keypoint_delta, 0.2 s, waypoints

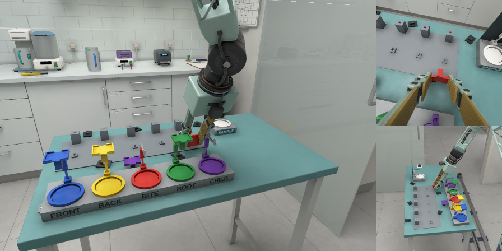R 25 361 701, -19 88 43, 92 0 40, 46. Base. Camera 411, 1 41 91, 100 -2 0

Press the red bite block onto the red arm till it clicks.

R492463509518512479502512472 B500500500
